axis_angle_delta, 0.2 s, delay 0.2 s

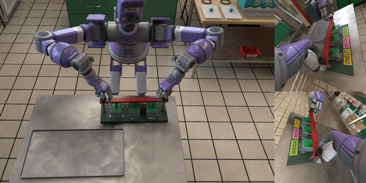R 500 -123 960, 0 0 -100, 48 88 0, 44, tips 15 17 125, 24 76 126, 6 76 126, -10 40 66. L 487 195 959, 0 1 -100, -59 80 0, 43, tips 15 -18 124, 24 -76 126, 6 -76 125, -10 -40 65. Base. Camera 1535 15 2019, -71 2 -70, 1 100 3

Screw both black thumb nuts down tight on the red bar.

right position: -0.1 0.1 0.0; rotation: 0.00 0.00 1.00 44.7; gripper: 4.4; thumb: 0.0 -0.1 0.0; index: 0.0 0.0 0.0; middle: 0.0 0.0 0.0; ring: 0.0 0.0 0.0
left position: 0.0 0.0 -0.1; rotation: 0.00 0.00 1.00 44.2; gripper: 4.3; thumb: 0.0 0.0 0.0; index: 0.0 0.0 0.0; middle: 0.0 0.0 0.0; ring: 0.0 0.0 0.0
base: 0.0 0.0 0.0
